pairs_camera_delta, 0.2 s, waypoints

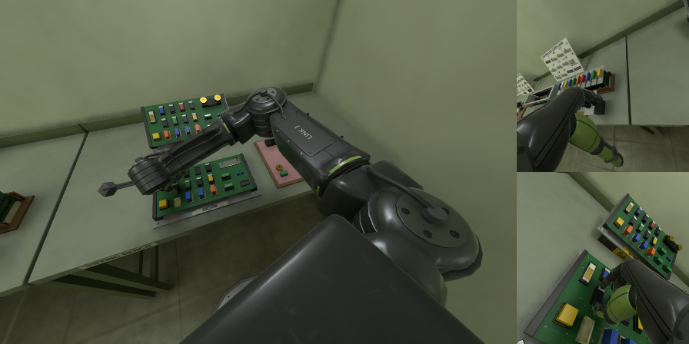R -285 48 582, -2 58 81, -35 -76 54, 16, tips 15 26 124, 15 69 125, 7 45 63, -10 43 56, -22 42 51. L -551 138 220, 1 64 77, 74 51 -43, 96, tips 15 12 123, 21 -106 124, 4 -106 125, -13 -107 122, -28 -104 102. Base. Head -36 51. Camera 521, 0 -63 -77

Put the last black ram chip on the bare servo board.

R: position x=+1 y=+4 z=+5 rotation rx=-0.1 ry=+0.0 rz=+0.0 grip=-15 thumb thumb_x=+1 thumb_y=+8 thumb_z=-2 index index_x=+1 index_y=-9 index_z=-2 middle middle_x=+0 middle_y=-1 middle_z=+0 ring ring_x=+0 ring_y=+0 ring_z=+0 little little_x=+1 little_y=-1 little_z=+1 | L: position x=+1 y=+0 z=+0 | base forward=+0 left=+0 turn_left=+0.0
